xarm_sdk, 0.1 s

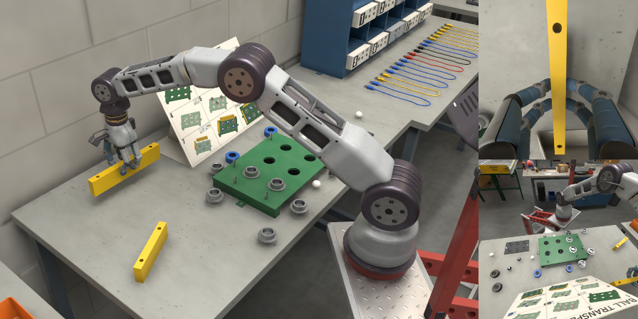R 955 -292 84, 0 0 -100, 74 -67 0, 13, tips 19 -14 146, 18 15 146, -18 15 146, -18 -14 146. Base. Camera 693 813 892, -5 -81 -58, -100 5 1
arm.set_servo_cartesian([955.4, -291.9, 84.5, -180.0, 0.0, 48.0])
arm.set_gripper_position(90)
arm.move_thumb(18.6, -13.9, 145.9)
arm.move_index(18.4, 15.4, 146.0)
arm.move_middle(-18.4, 15.2, 146.0)
arm.move_ring(-18.4, -14.2, 145.9)
base.move(0.0, 0.0, 0.0)

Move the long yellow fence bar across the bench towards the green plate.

arm.set_servo_cartesian([915.8, -254.2, 98.5, -179.7, 0.1, 54.4])
arm.set_gripper_position(2)
arm.move_thumb(18.6, 11.1, 131.9)
arm.move_index(18.4, -21.8, 123.7)
arm.move_middle(-18.4, -21.8, 123.9)
arm.move_ring(-18.4, 21.8, 123.9)
